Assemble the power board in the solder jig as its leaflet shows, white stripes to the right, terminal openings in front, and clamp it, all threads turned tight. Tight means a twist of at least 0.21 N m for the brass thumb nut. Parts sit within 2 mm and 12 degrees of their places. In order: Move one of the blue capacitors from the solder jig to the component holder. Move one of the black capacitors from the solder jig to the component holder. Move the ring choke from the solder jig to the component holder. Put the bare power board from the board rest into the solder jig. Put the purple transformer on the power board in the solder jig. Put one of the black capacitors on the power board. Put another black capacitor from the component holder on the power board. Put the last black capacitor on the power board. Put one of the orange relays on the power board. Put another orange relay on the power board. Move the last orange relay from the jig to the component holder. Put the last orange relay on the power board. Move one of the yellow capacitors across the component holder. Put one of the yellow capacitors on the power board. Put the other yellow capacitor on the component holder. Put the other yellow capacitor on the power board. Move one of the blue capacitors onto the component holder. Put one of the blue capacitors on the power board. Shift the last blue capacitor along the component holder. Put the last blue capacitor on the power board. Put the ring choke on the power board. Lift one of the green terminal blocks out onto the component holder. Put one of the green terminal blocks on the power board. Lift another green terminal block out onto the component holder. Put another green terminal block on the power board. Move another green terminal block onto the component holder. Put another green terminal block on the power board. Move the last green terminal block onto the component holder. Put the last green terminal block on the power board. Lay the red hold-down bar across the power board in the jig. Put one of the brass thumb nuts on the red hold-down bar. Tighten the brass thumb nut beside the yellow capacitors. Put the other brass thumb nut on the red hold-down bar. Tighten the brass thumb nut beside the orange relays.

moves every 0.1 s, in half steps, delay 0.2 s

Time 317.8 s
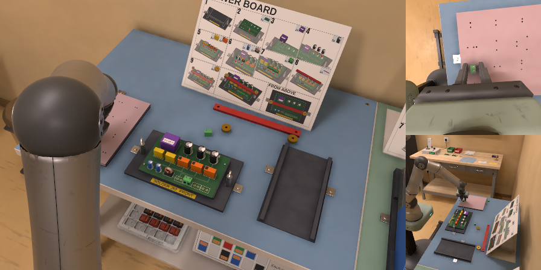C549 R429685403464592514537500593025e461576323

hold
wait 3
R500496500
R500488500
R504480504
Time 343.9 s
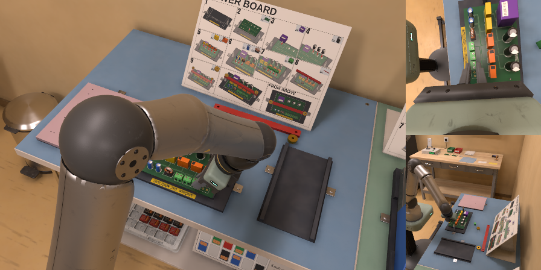C549 R505681371455588515539504592012e476575315

hold
hold
R500502500
hold
R500504500
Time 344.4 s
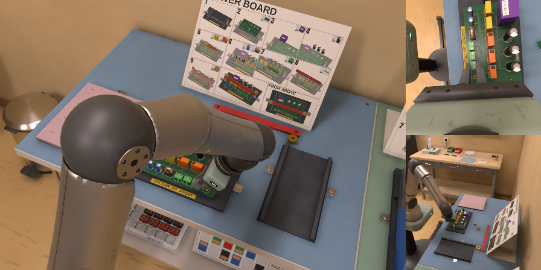C549 R505682371455588515539504592012e477576316

R500504500
hold
R500502500500500502510
R500502500500500500509
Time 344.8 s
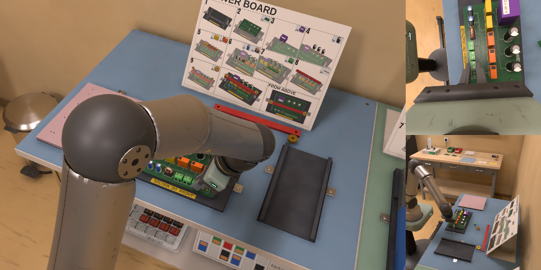C549 R505683371455588515539504592012e477576316

hold
R500498500500500500500
hold
hold
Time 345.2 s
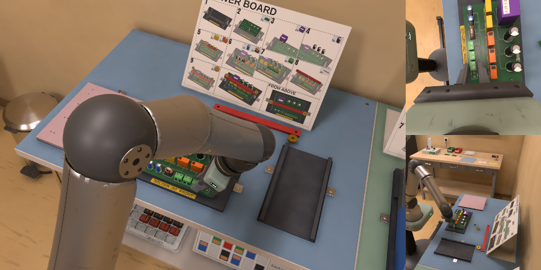C549 R505683371455588515539504592021e477576316

hold
R500496500
R500488500
R500478500
R502472504500498502500
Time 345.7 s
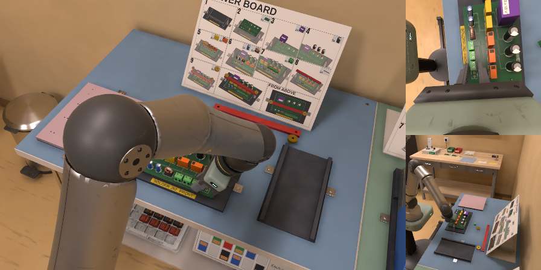C549 R505682371455588515539504592021e477576316

R503468518500492506500
R506466534501488510500
R508472557503484516500
R512478579503480520505
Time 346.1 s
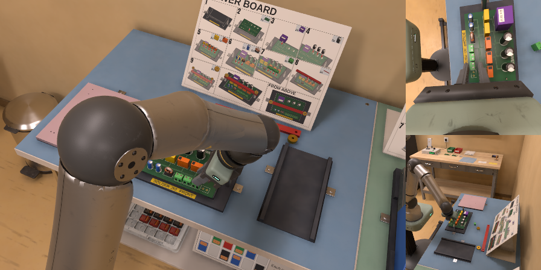C549 R505676374452587513535505594021e477576317

R515488599504476522500
R516496609506476523500
R516508611508478525500
R514516605508478525500
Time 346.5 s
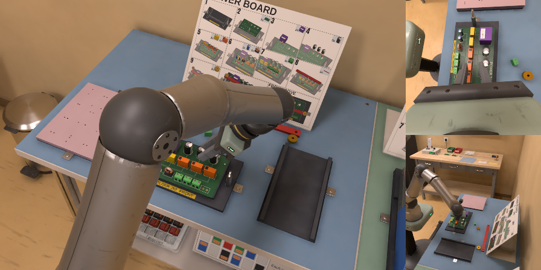C549 R508671390440579507521507598026e485584329

R512524585508482523500
R509530567509486519500
R507530543507490515500
R502528524505494510500
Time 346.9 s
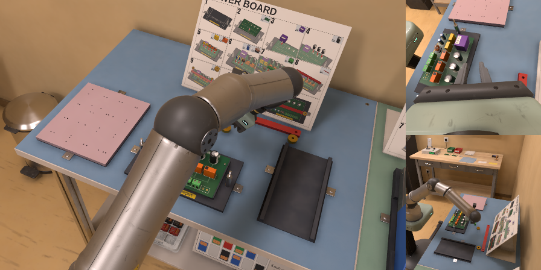C549 R511675413425566499502503600026e501610349

R499520510
R500514504502500502500
hold
hold
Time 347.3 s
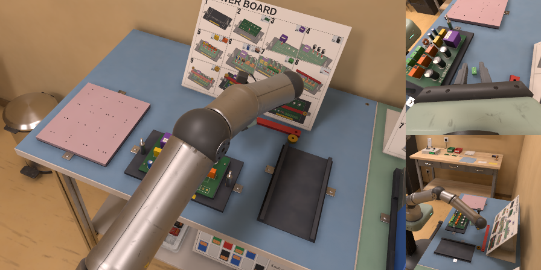C549 R512680418421561498498500600026e504616352

hold
hold
hold
R502508498498498500500
R502518498498496500500
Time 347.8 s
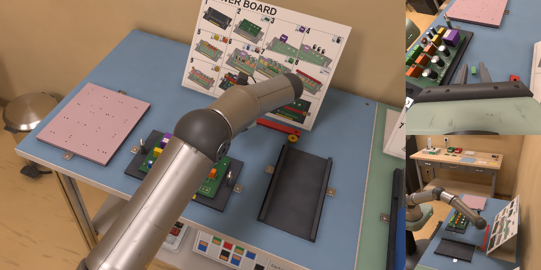C549 R512681418421561498498500600026e504616352

R502528500
R500530500
R500526498
R500514500
